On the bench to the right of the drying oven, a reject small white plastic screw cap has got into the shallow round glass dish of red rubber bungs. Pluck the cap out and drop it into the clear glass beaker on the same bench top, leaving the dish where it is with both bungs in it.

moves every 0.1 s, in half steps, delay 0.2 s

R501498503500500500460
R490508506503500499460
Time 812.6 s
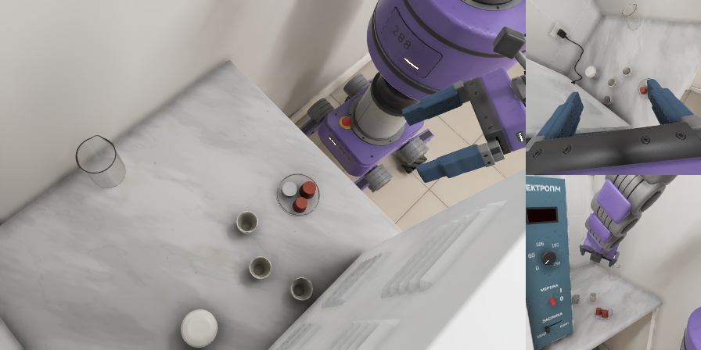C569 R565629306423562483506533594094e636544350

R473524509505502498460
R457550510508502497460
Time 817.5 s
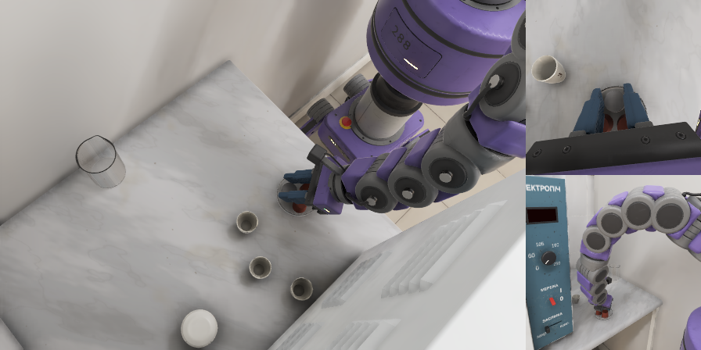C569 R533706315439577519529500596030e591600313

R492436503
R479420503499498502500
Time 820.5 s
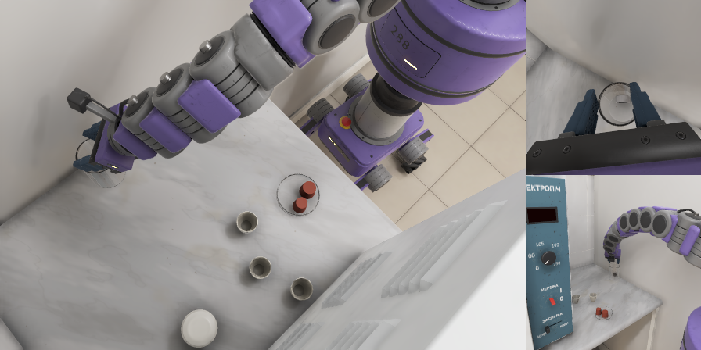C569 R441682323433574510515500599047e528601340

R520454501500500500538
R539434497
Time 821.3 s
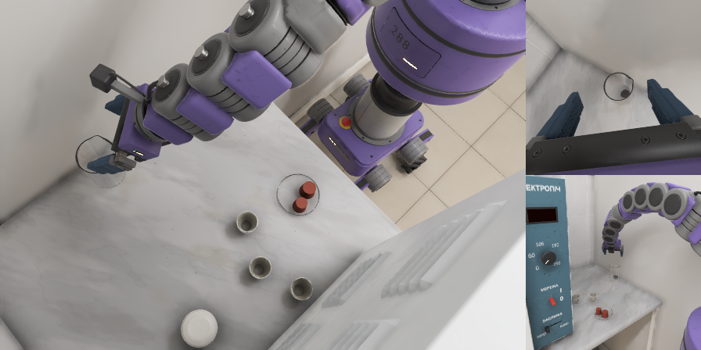C569 R457662321433574510515500599094e541577342

hold
hold
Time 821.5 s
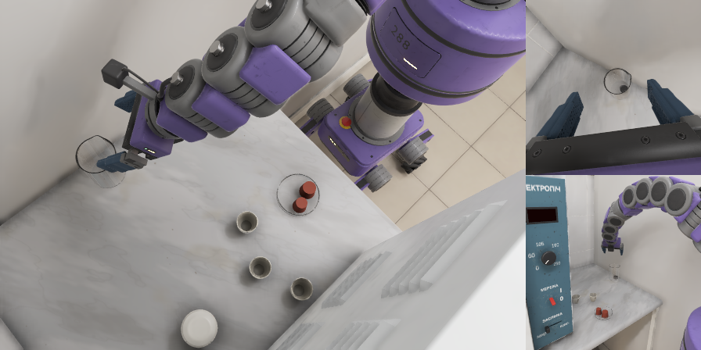C569 R459660320433574510515500599094e542576342

hold
hold
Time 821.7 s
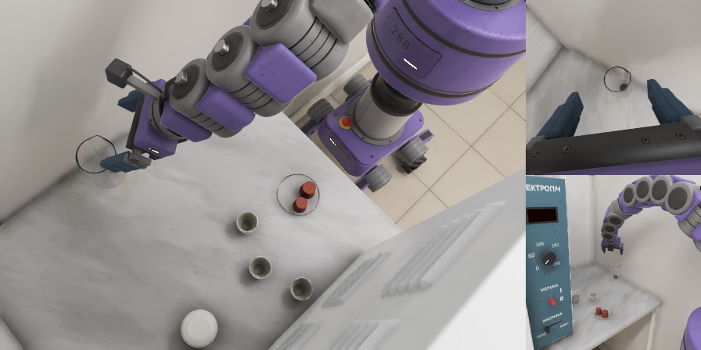C569 R460659320433574510515500599094e542575342

hold
hold
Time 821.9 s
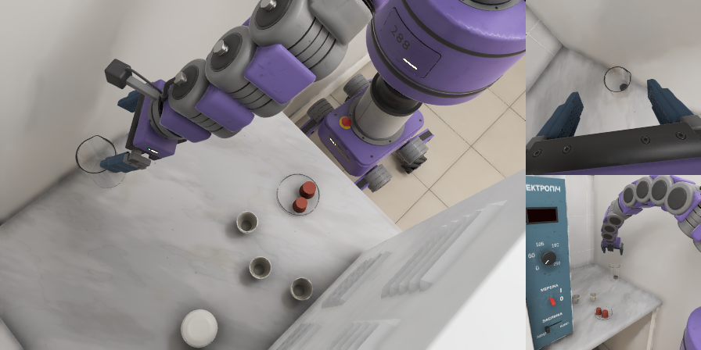C569 R460659320433574510515500599094e542575342

hold
hold
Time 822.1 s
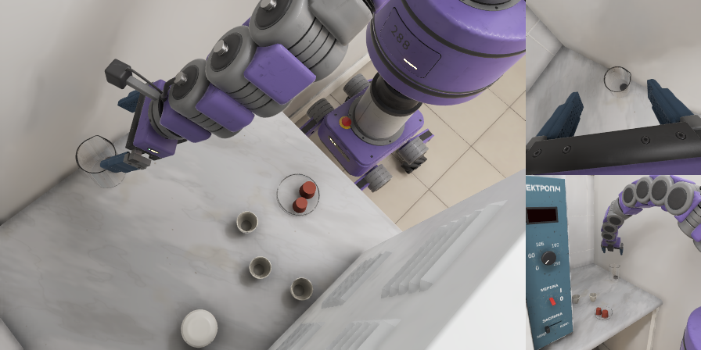C569 R460659320433574510515500599094e542575342

hold
hold
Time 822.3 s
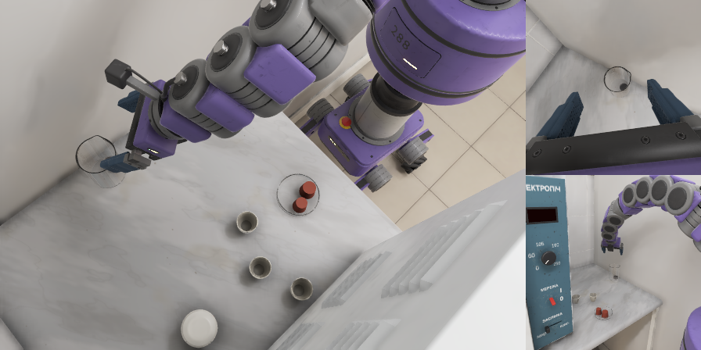C569 R460659320433574510515500599094e542575342

hold
hold
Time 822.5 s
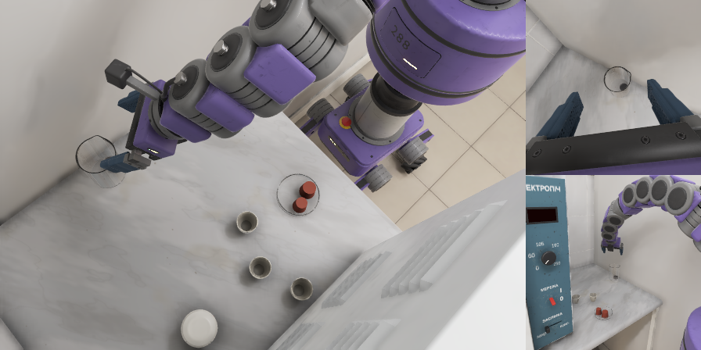C569 R460659320433574510515500599094e542575342

done
